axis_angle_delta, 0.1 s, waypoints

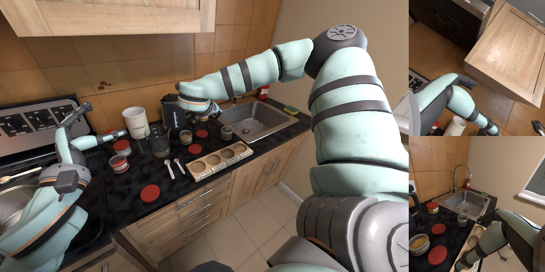R 498 -301 282, 50 0 -87, 0 -100 0, 81, tips 13 -10 103, 18 89 104, 3 90 105. L 432 -1 402, 53 -85 7, -76 -50 -42, 81, tips 13 10 103, 18 -89 104, 3 -89 105. Base. Camera 86 -49 578, 67 -41 -62, -51 -86 2

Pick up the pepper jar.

right position: 0.0 0.2 0.1; rotation: 0.79 -0.60 -0.15 0.4; thumb: 0.0 0.0 0.0; index: 0.0 0.0 0.0; middle: 0.0 0.0 0.0
left position: 0.0 0.2 0.0; rotation: -0.88 -0.47 0.08 0.2
base: 0.0 -0.8 0.0
